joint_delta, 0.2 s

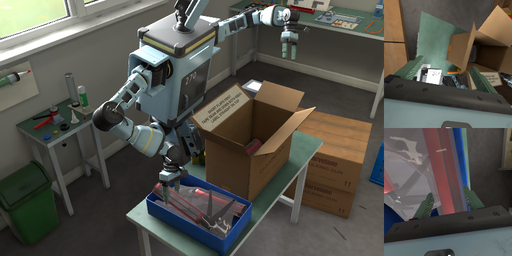R joints 88 85 -125 122 -141 61 60, 264 -492 120, 13 -31 -94, -4 -95 30, 67. L joints 101 81 -74 105 -68 83 23, 423 395 461, 22 -42 -88, -10 -91 41, 110. Torso joints 505. Base. Camera 1005 -1401 1293, -46 68 -57, 84 54 -3

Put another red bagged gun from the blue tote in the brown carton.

R486482495498483497525515 L499500500500500500500500 B500500500
